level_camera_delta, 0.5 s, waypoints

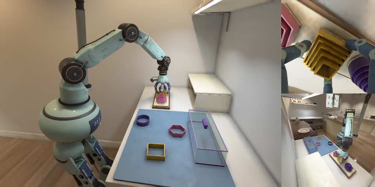R 158 471 1140, -1 100 -1, 16 1 99, 71, tips 0 -42 147, 38 22 146, -39 22 146. Base. Camera 525, -1 38 92, 100 2 0

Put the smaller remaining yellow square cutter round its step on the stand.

R500500500500500500514t500491500i505504500m495503500 B500500500
